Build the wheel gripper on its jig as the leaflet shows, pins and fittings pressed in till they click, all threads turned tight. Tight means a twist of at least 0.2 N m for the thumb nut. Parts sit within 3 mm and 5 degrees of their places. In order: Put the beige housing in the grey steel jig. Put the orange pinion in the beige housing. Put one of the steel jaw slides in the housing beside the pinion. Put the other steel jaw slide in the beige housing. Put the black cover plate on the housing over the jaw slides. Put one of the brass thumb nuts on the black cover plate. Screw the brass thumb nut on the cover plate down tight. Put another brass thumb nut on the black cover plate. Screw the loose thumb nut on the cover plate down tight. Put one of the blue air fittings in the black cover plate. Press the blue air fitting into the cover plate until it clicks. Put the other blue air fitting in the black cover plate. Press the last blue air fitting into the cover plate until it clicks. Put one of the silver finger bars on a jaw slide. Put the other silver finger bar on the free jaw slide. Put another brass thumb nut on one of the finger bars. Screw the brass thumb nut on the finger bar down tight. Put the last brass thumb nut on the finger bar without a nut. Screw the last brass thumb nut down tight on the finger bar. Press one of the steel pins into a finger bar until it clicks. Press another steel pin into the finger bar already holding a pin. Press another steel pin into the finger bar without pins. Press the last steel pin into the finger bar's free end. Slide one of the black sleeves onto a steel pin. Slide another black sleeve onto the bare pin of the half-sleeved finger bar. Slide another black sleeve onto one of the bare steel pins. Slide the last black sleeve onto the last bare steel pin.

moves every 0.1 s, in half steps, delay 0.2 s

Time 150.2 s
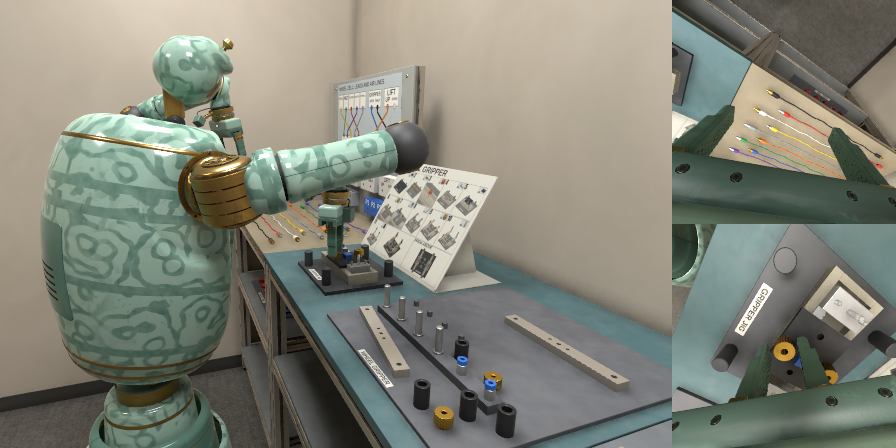C514 R498584509500600500537500593031e528513446 L421534572515598513434500575110e347503581

hold
R500498500500504500500
R500498500500536500500
R500500500500576500500
R500498500500598500500
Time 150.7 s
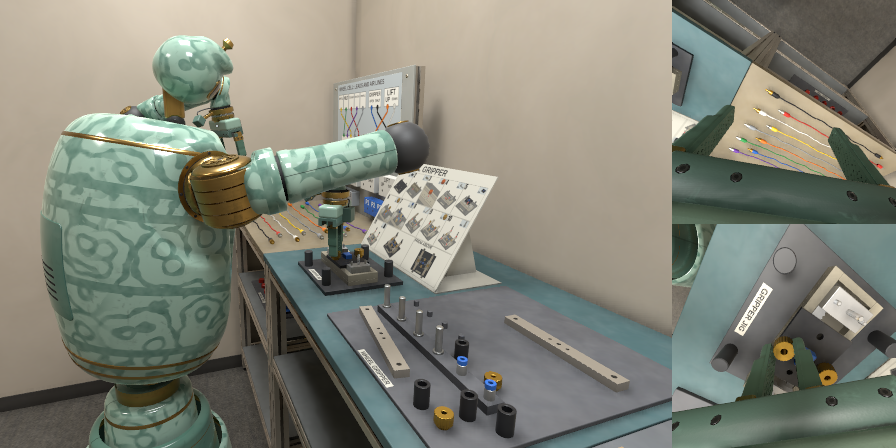C514 R498584510500600500540500592022e528513446 L421534572515598513434500575110e347503581

R500498500500602500500
R498498499500602500500
R498498499500604500500
R498498499501604498500
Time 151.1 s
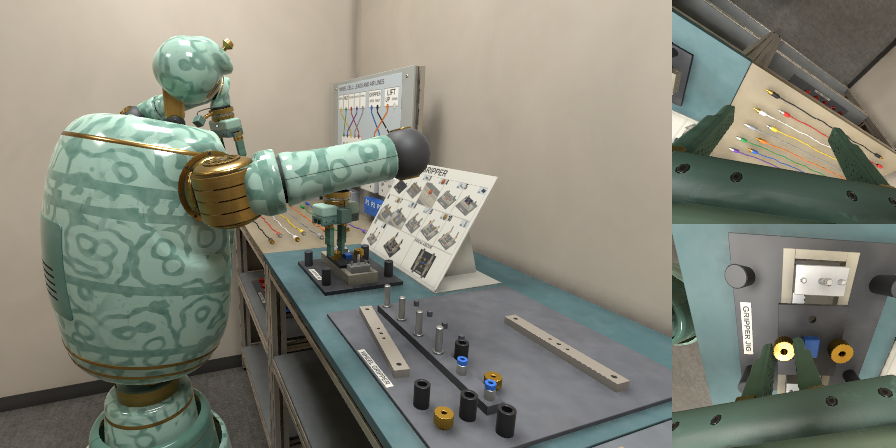C514 R498584510500600499590501543022e529517445 L421534572515598513434500575110e347503581

R498498499501604498500
R498498499501604498500
R498498499501604498500
R498498499501602498500
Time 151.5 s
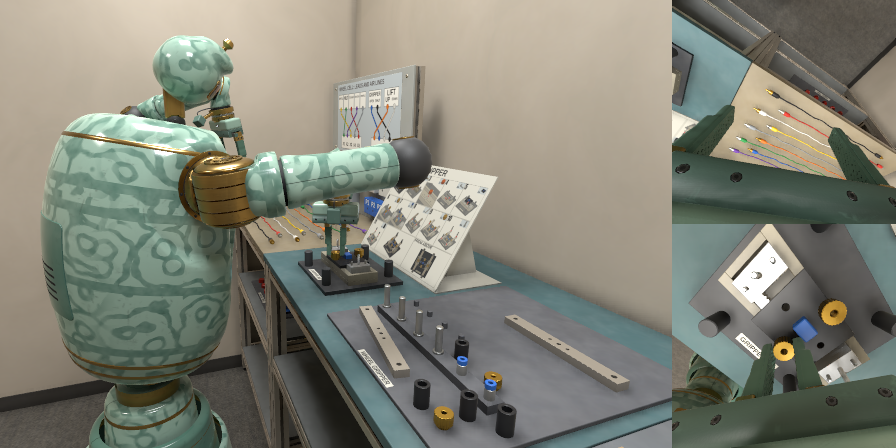C514 R499584509499600499594500467022e530521445 L421534572515598513434500575110e347503581

R498498499500602500500
R498498499500604500500
R498498499500604500500
R497498501500592500500
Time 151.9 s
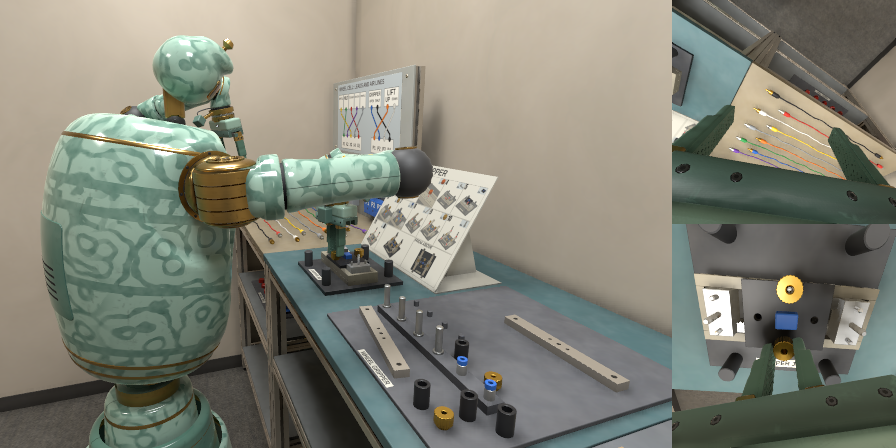C514 R499585509499600499545500411022e530526445 L421534572515598513434500575110e347503581

R497498501501576498500
R497498501501568498500
R498498499500566500500
R498498499502546501500
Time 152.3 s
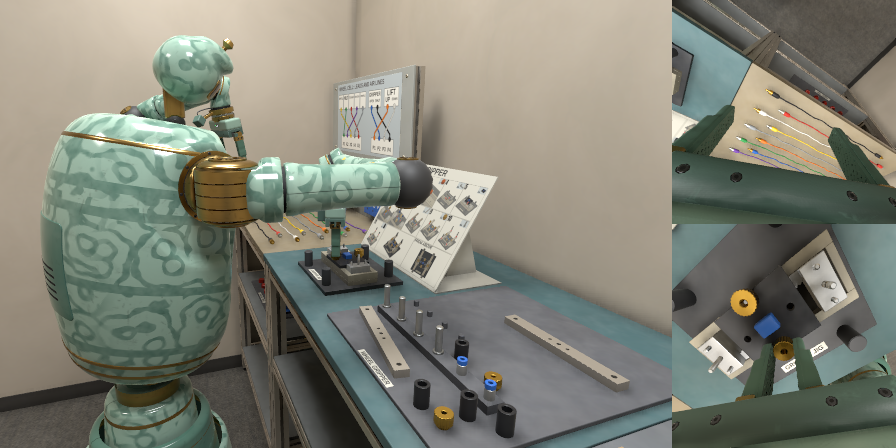C514 R499585509500600499482499402022e530529445 L421534572515598513434500575110e347503581

hold
R498498499500506500500
hold
R498498499500502500510
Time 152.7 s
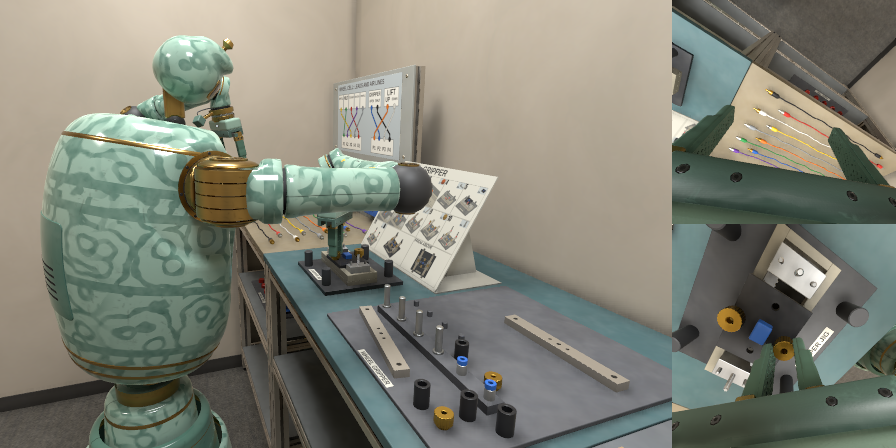C514 R499585509500600500458500409022e530531445 L421534572515598513434500575110e347503581

hold
hold
hold
R500498500
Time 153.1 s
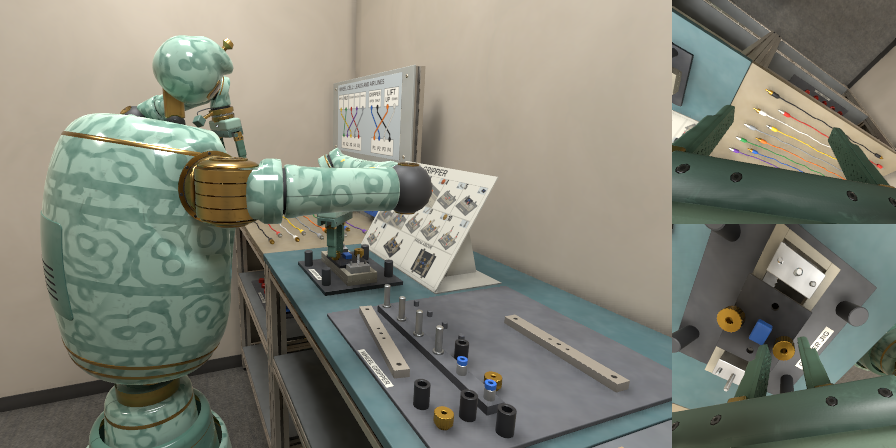C514 R498584509500600500458500409032e530531445 L421534572515598513434500575110e347503581

R501482498
R501462496
R509454473500492500500
R520460445500482500500
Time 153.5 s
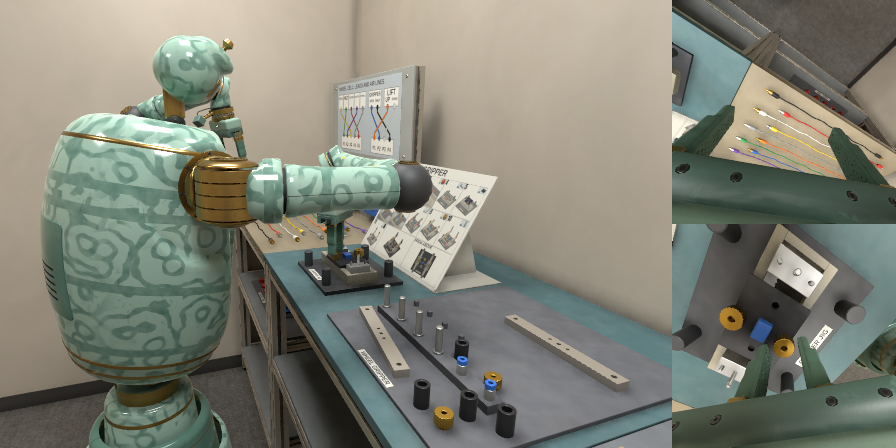C514 R499581509500600500457500409032e530529445 L421534572515598513434500575110e347503581

R531476422500476500500
R538492407500470500500
R540502400497468501500
R541502398497468501497
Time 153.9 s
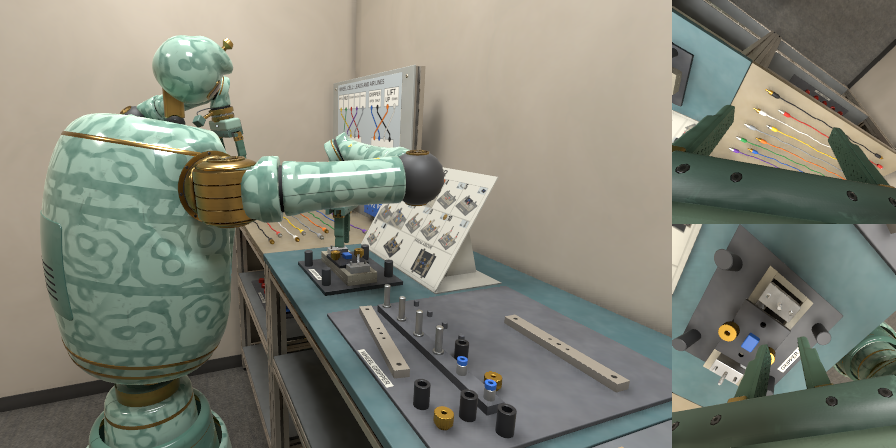C514 R505575494500600501473501404032e533525428 L421534572515598513434500575110e347503581

R541502398498466499500
R539504397498466499500
R539504399498468499500
R541504400498468499500
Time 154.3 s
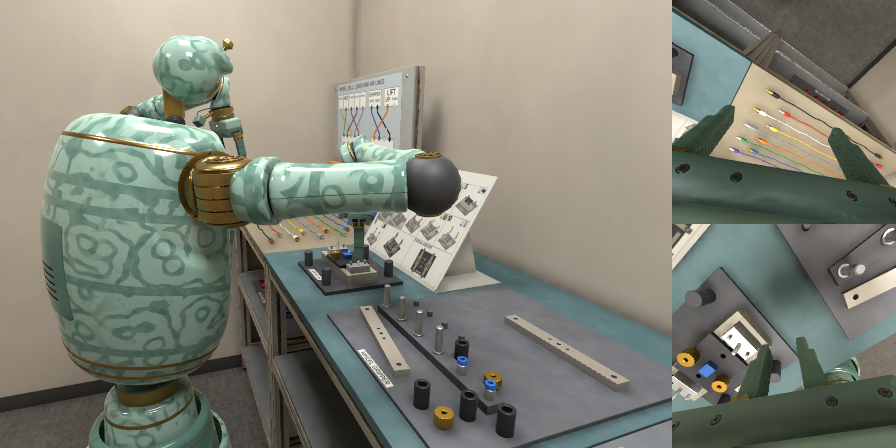C514 R513576473500600500498500400029e531524403 L421534572515598513434500575110e347503581

R541504398498466499500
R541502398500466500497
R541502398500468500500
R541504400498468499500
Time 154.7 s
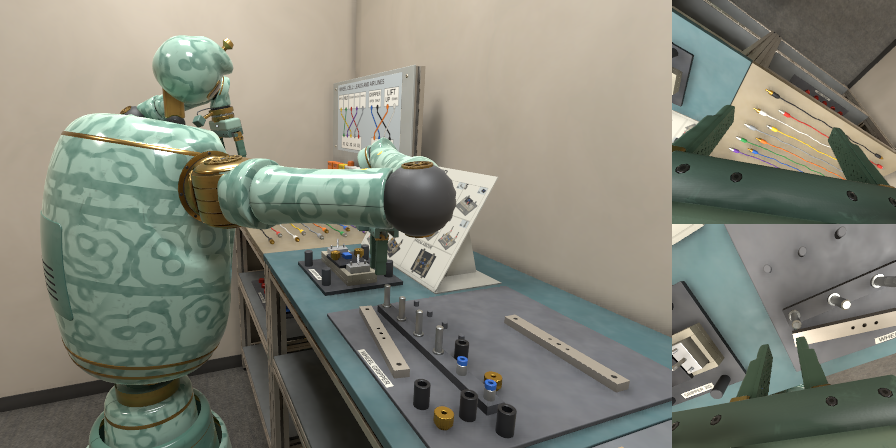C514 R522576451500600501522501402028e520526379 L421534572515598513434500575110e347503581

R541504400498466499500
R541504398498466499500
R541504398498468499500
R541502398498468499500
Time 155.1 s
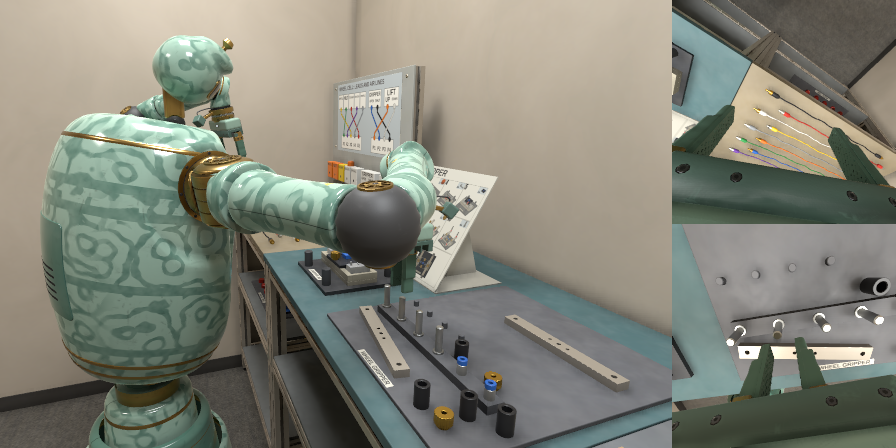C514 R531577429499600501545501411026e506529362 L421534572515598513434500575110e347503581

R541502398498468499500
R541504398498466499500e449504469
R540506401498468499500
R538508407498470499500
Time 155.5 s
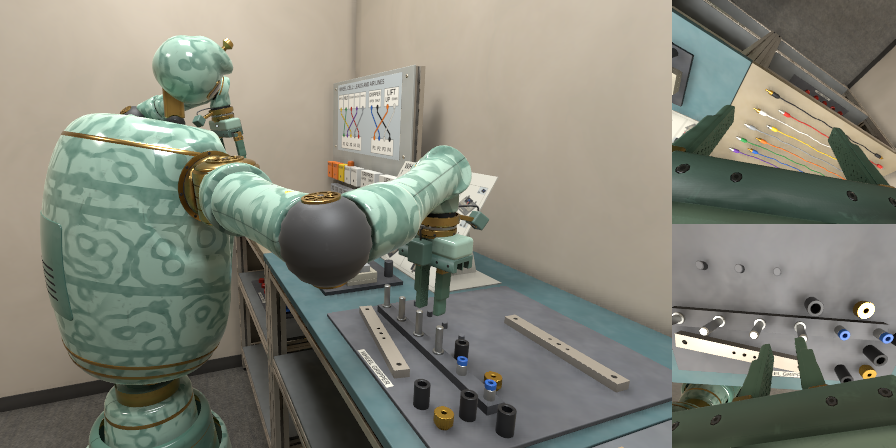C514 R540578405499600500567501426026e493530353 L421534572515598513434500575110e347503581

R528520433498478499500
R515532465
R506526487499496497500
R501510496
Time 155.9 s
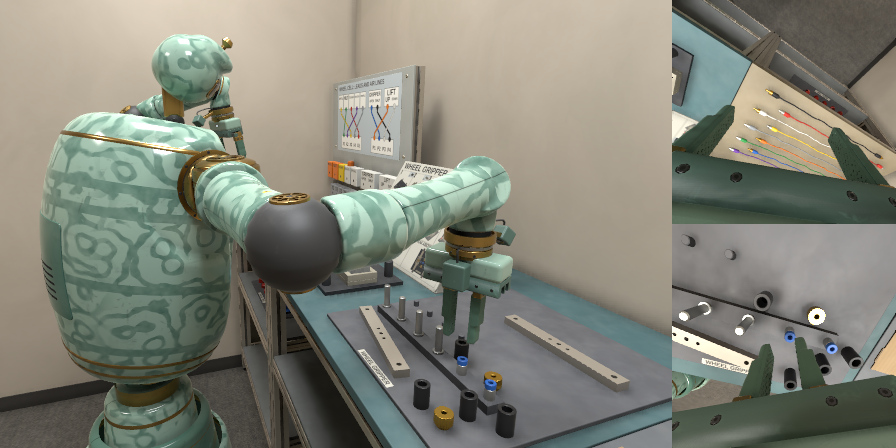C514 R545582393499600500576500435026e488530351 L421534572515598513434500575110e347502581

hold
hold
R501512498
R501524498
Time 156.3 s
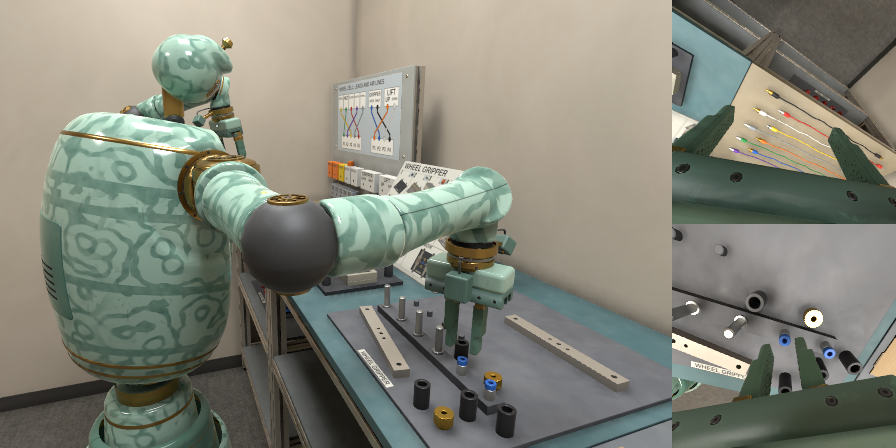C514 R545583393500600499577500436026e487530350 L421534572515598513434500575110e347502581

R500528500e500508500
R500528500e500510500
R500526500e500506500
R498522499e503506503
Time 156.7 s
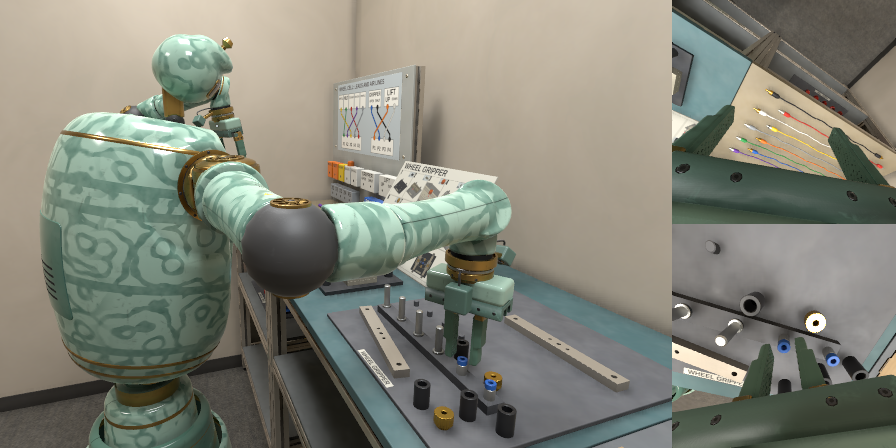C514 R545589393500600499577500436026e487531351 L421534572515598513434500575110e347502581

R498512499
R500504500500500500500
hold
R498498499500500500474
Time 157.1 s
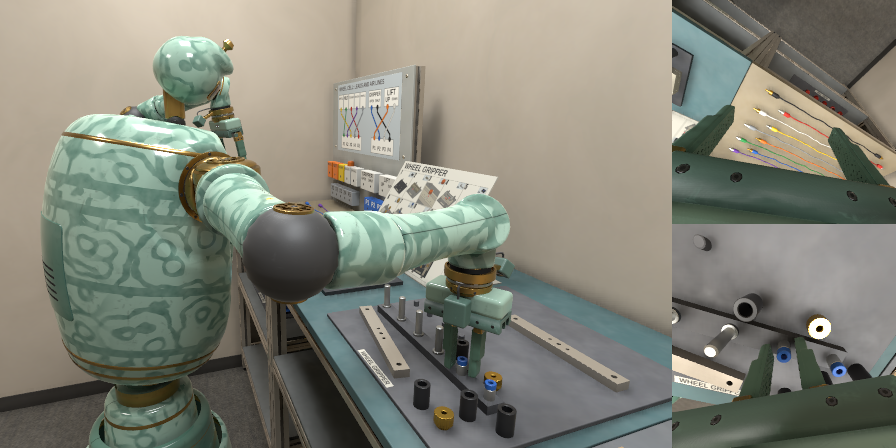C514 R545592393500600499577499436026e487532351 L421534572515598513434500575110e347503581

hold
hold
R500500500
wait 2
R500476500
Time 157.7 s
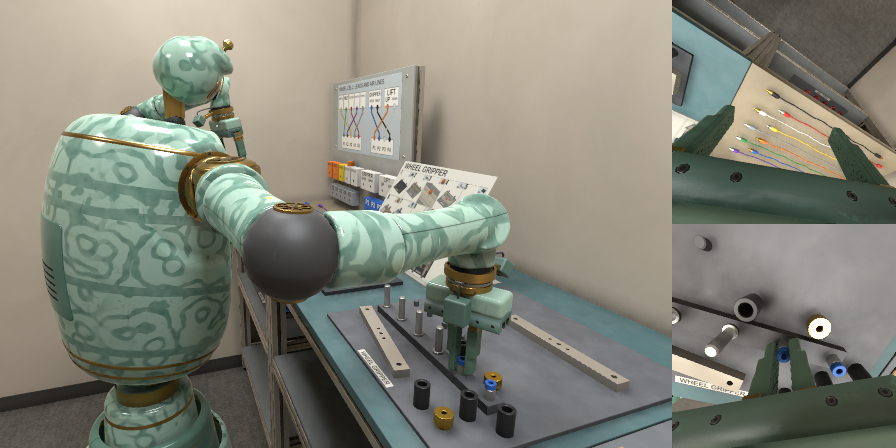C514 R545592393500600499577500436014e487532351 L421534572515598513434500575110e347503581

R499452502
R495434509
R491430522499498502500
R482442551499488502500
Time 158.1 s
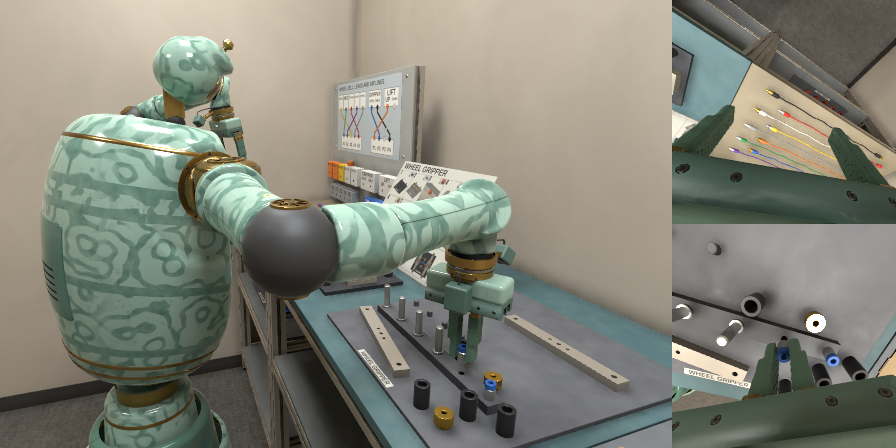C514 R545583394500600499577499436014e487530351 L421534572515598513434500575110e347503581

R473460577500476500500e536498518
R468478595500470500500e548504526
R465490602500470500500
R464498606500472500500
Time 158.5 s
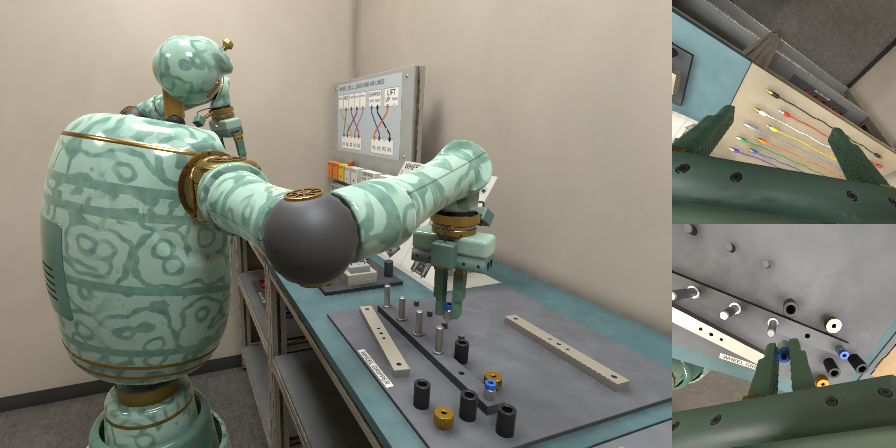C514 R540574409500600499585499448014e495529354 L421534572515598513434500575110e347502581

R463498608501472503500
R463498608501470503500
R464496606502470501500
R463496608502472501500
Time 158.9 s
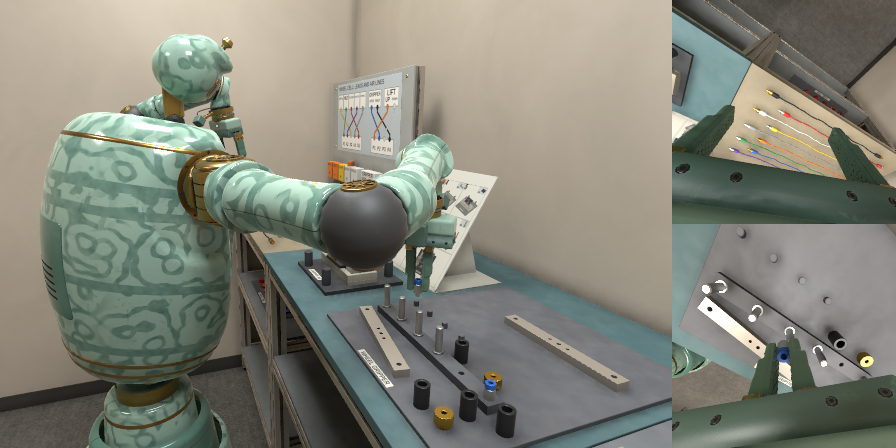C514 R533573432500600499594500467014e509528365 L421534572515598513434500575110e347502581

R463498608502472501500
R463498608502470501500
R463498608502470501500e555490604
R463496608502472501500
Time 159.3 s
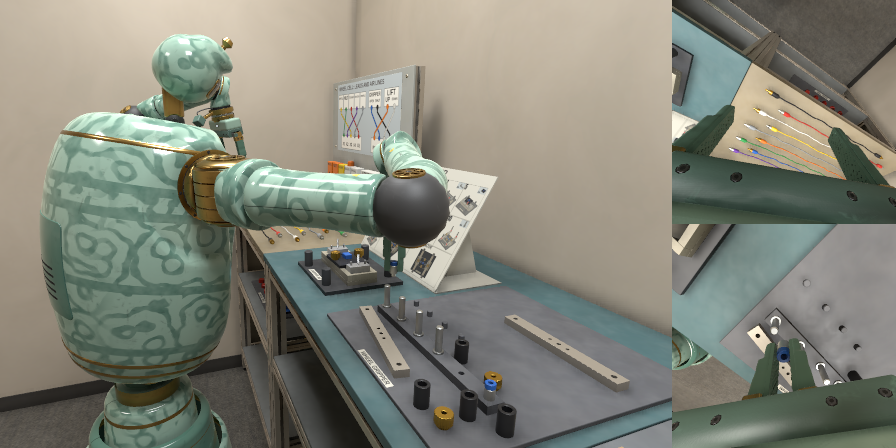C514 R525573455500600499599500488014e524527384 L421534572515598513434500575110e347502581

R464496606502472501500
R463498608502470501500
R463498608502470501500
R465498609502470501500
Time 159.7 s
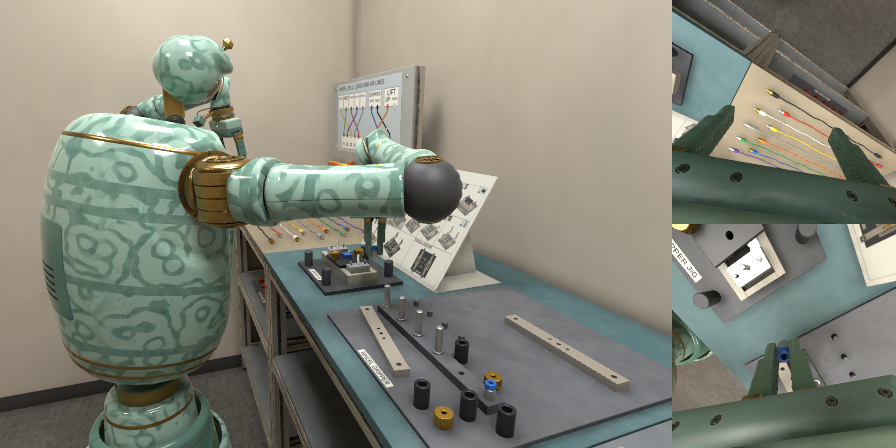C514 R517572478499600499599501510014e532525409 L421534572515598513434500575110e347503581

R467500605503472499500
R470518587503476499500
R477536566502482501500
R488548536502490501500
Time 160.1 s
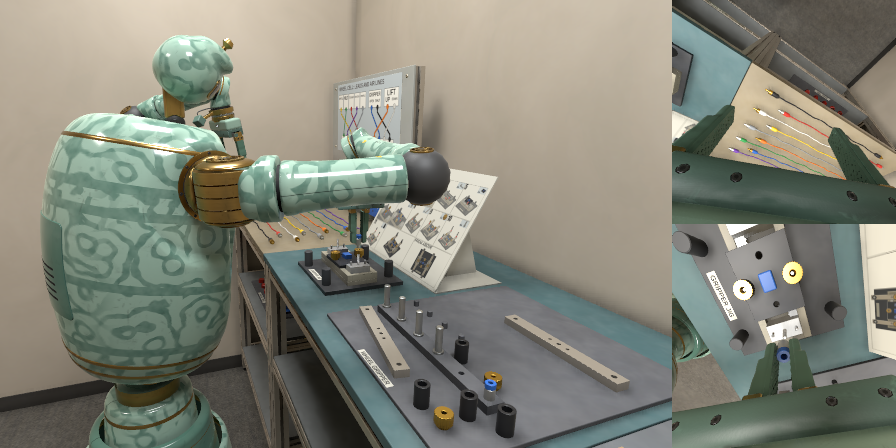C514 R510574500500600499595501530014e533524432 L421534572515598513434500575110e347503581

R498546514
R499530502
hold
R500500500
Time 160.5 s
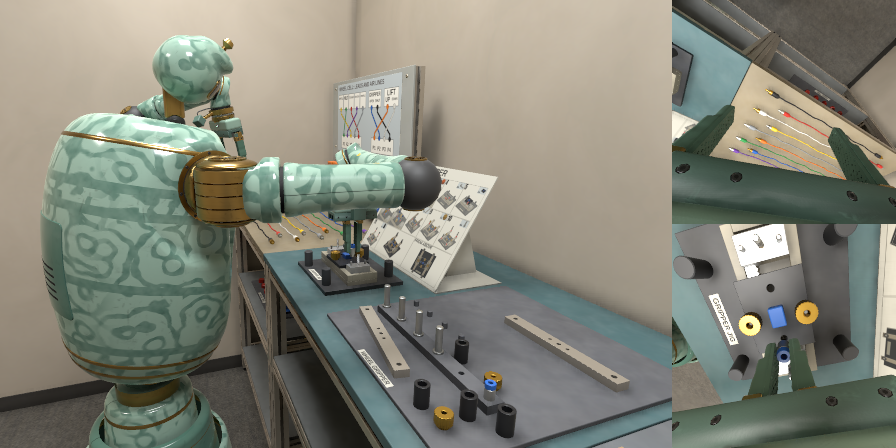C514 R509582504499600500594501534014e532529436 L421534572515598513434500575110e347503581

hold
R500500500
R500504500
R500506500
R501508498
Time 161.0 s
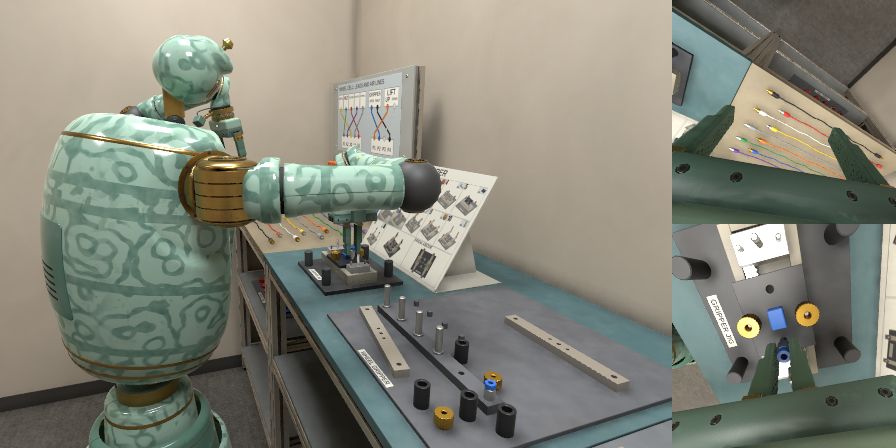C514 R509583505500600500594501534014e532529437 L421534572515598513434500575110e347503581

R499508497
R499508497
R500508500
R500510500
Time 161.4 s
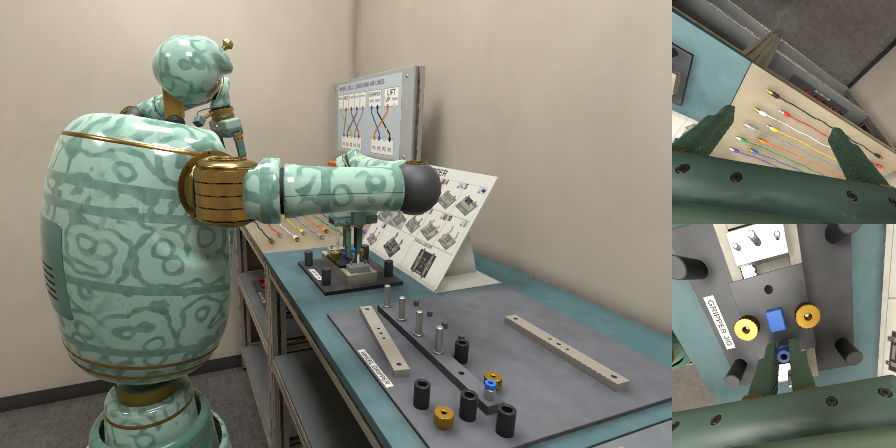C514 R509585504500600500594501534014e532530436 L421534572515598513434500575110e347503581

R500508500
R500504500
R500500500
hold
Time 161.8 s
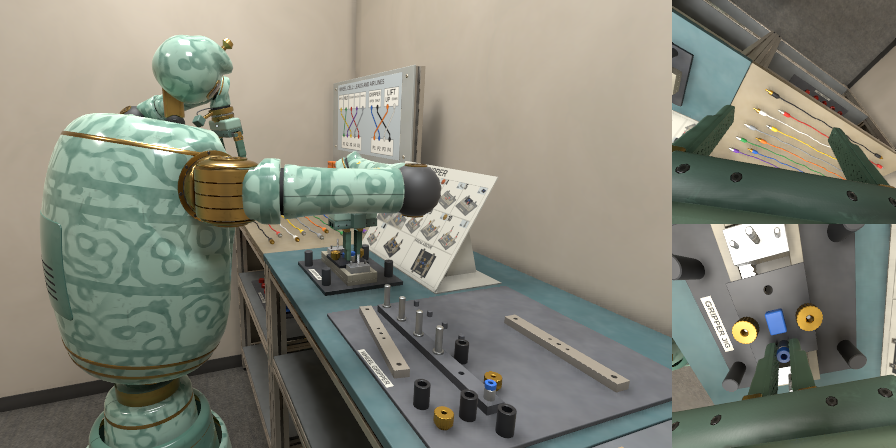C514 R509586505499600500594501534014e532531436 L421534572515598513434500575110e347503581

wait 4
R500500500500500500511
hold
hold
hold
R499492497
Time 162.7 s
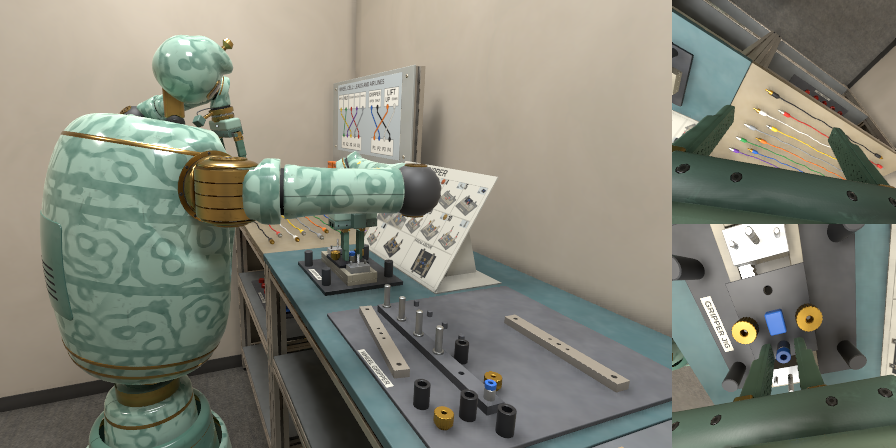C514 R509586505499600500594501534025e532531437 L421534572515598513434500575110e347503581

R498482499
R500474500
R498472499
R499478497
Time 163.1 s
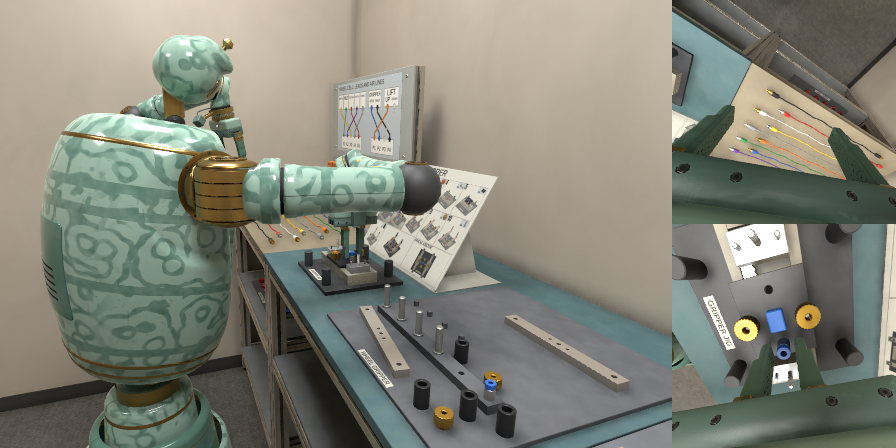C514 R509583505499600500594501534025e532529437 L421534572515598513434500575110e347503581

R500488500
hold
hold
R498500499500500500475
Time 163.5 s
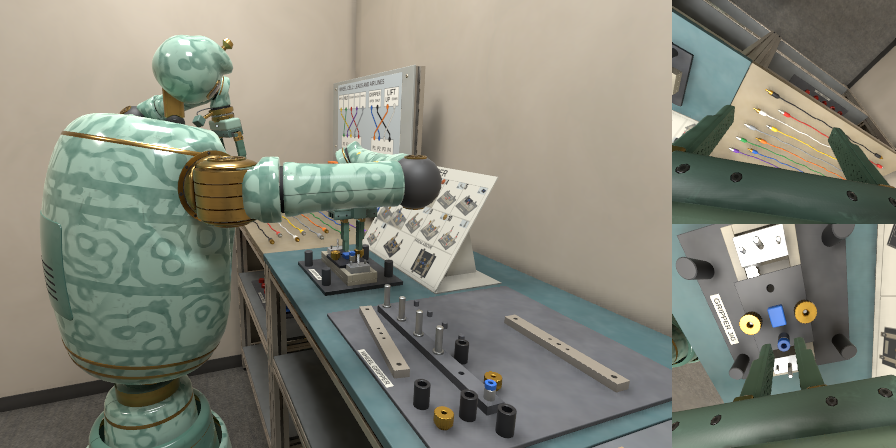C514 R509580505499600500594501534025e532527437 L421534572515598513434500575110e347503581

hold
hold
hold
R501502498
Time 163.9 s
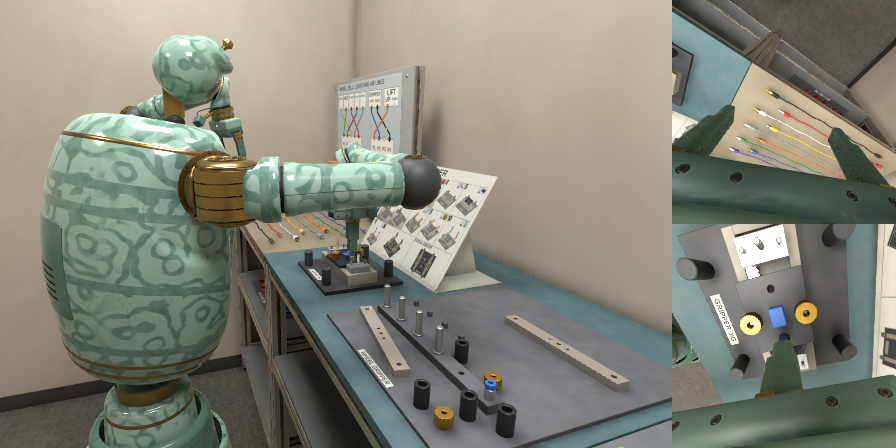C514 R509580505499600500594501534000e532527437 L421534572515598513434500575110e347503581

R501506498
R500510500
R500510500
R498512499
R500516500
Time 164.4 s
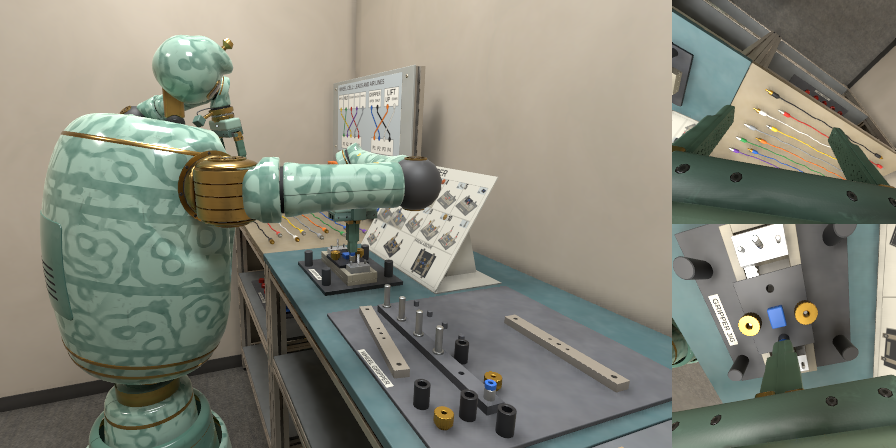C514 R509582505499600500594501534000e532528437 L421534572515598513434500575110e347503581

R501522498
R501526498
R500528500
hold
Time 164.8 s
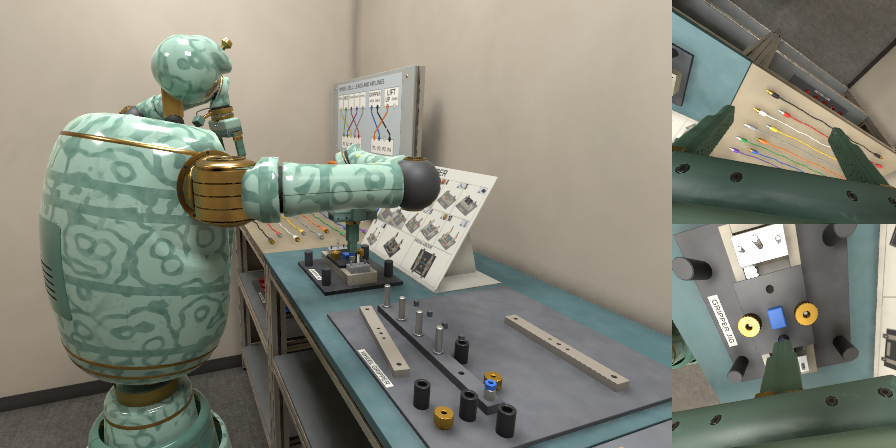C514 R509582505500600500594500534000e532528436 L421534572515598513434500575110e347503581

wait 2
R501504498
R503482490
R512466464500498500500
R520460431500496500510
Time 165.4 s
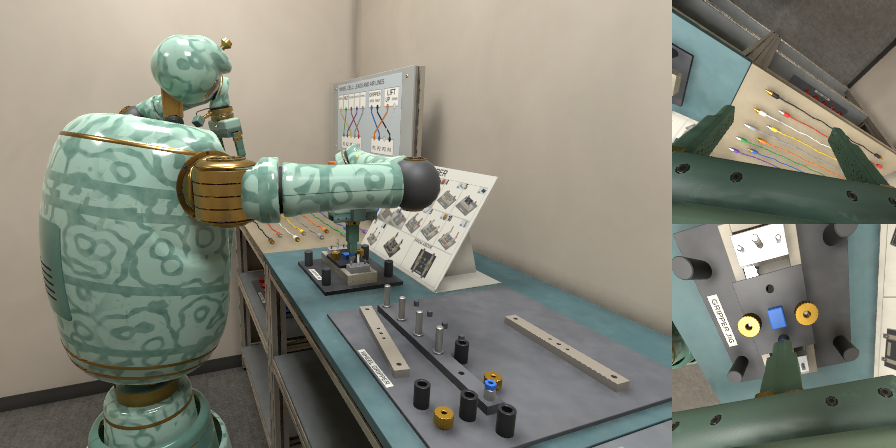C514 R509582505499600499594501534000e532527436 L421534572515598513434500575110e347503581

R528474406500496500507
R535492398500494500506
R536502394500494500500
R535502391498494499505
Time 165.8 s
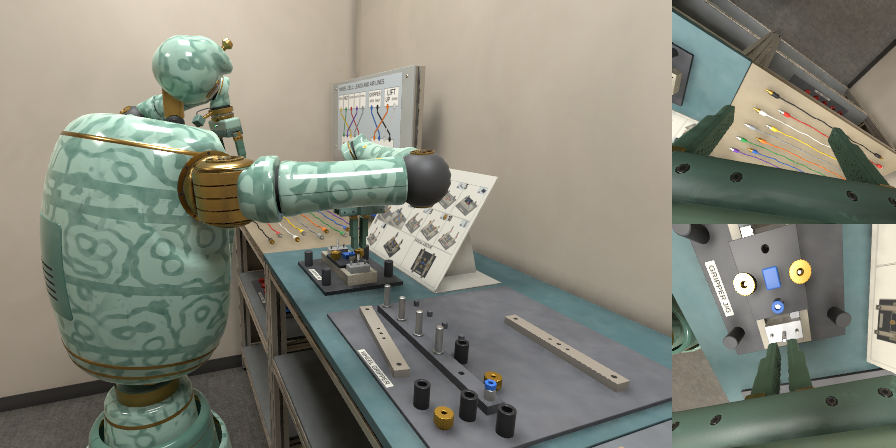C514 R514575489500600500593500537004e533524417 L421534572515598513434500575110e347503581

R535502390497494501500
R535502391497492501505
R535504391498492499500
R535502391498494499505
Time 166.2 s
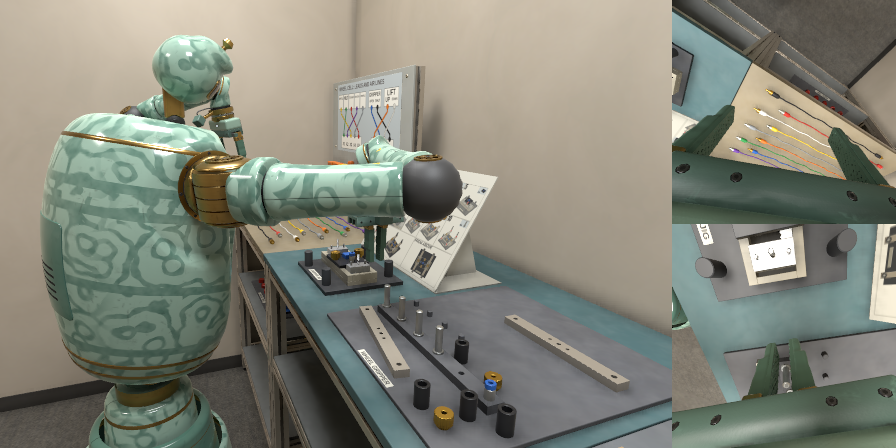C514 R522576466500600500591500541019e527525391 L421534572515598513434500575110e347503581

R537502392500494500500
R537502392500494500503
R537502392498494499500
R537502392498494499500
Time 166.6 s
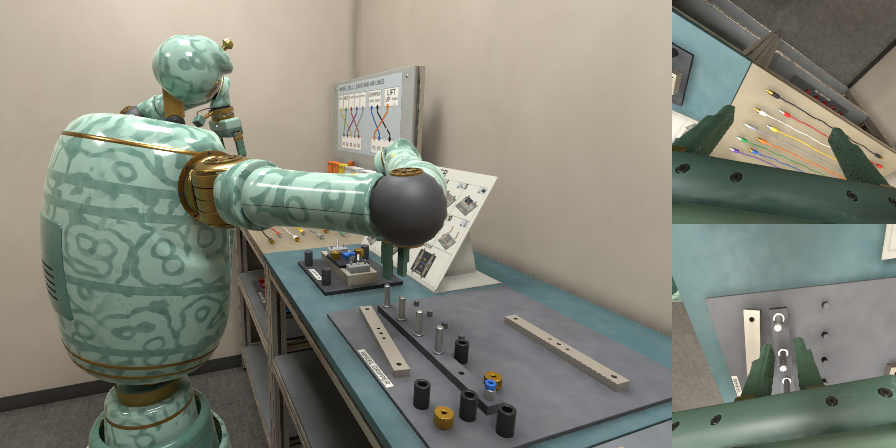C514 R529577443500600501589500546027e513528370 L421534572515598513434500575110e347503581

R537502392497494501500
R537502392498494499500
R537502392498494499500e441510460
R535502390498494499500
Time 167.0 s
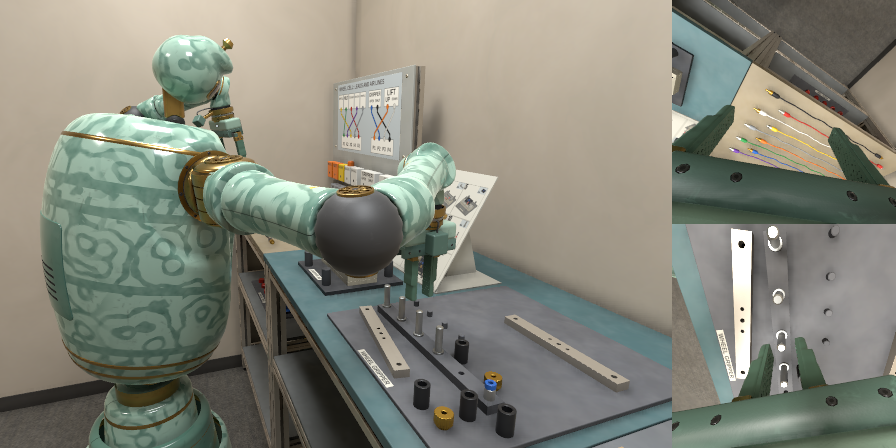C514 R537577420499600500587500550027e499530357 L421534572515598513434500575110e347503581

R537504392498494499500
R537504392498492499500
R536504394498492499500e471496486
R534506402e480500491
